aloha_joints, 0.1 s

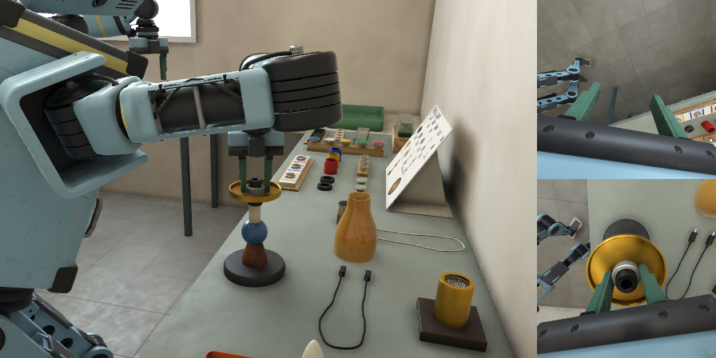R joints 133 55 -106 129 98 -83 14, 383 -226 205, 0 0 -100, 86 -51 0, 38. L joints 157 71 -111 102 108 -107 125, 426 431 362, 1 0 -100, 100 8 1, 74. Torso joints 432. Base. Camera -113 -948 529, 56 76 -33, 81 -59 2
[2.748, 1.242, -1.938, 1.784, 1.878, -1.860, 2.189, 0.67, 2.315, 0.957, -1.854, 2.260, 1.704, -1.445, 0.237, 0.35, 0.432, 0.000, 0.000, 0.000]

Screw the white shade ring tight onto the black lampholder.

[2.743, 1.243, -1.941, 1.785, 1.876, -1.856, 2.189, 0.67, 2.315, 0.954, -1.865, 2.258, 1.701, -1.438, 0.673, 0.26, 0.433, 0.000, 0.000, 0.000]
